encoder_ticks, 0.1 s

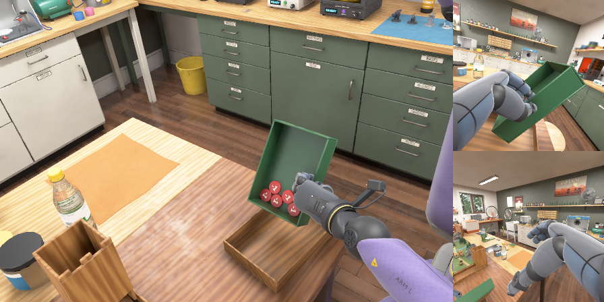R joints 67 27 -26 113 69 -74 55, 474 -64 524, 2 76 -65, 90 28 35, 83, tips 17 -11 104, 26 92 107, 7 92 107. L joints -31 58 0 127 21 -7 84, 376 276 174, 36 -77 -52, -93 -28 -23, 0, tips 17 -33 105, 26 -47 106, 7 -47 106. Torso joints 463. Camera 124 791 711, 55 -57 -61, -77 -63 -10
2812,2355,1748,3335,2830,1211,2669,83,17,-11,104,26,92,107,7,92,107,1697,2703,2048,3488,2288,1971,3006,0,17,-33,105,26,-47,106,7,-47,106,463

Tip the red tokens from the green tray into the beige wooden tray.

2812,2355,1748,3334,2829,1211,2669,83,17,-11,104,26,92,107,7,92,107,1658,2692,2031,3493,2309,2057,3020,0,20,-59,92,26,-27,94,7,-35,100,463
